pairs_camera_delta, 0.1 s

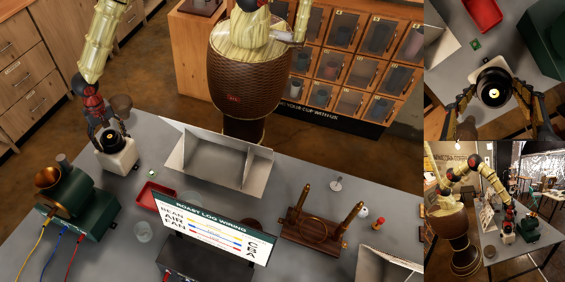R -386 -6 1175, 4 62 78, -80 48 -34, 91. Camera 1062, -2 -62 -78

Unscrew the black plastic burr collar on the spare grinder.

position x=+0 y=+0 z=+0 rotation rx=+0.2 ry=+1.7 rz=+2.5 grip=-16
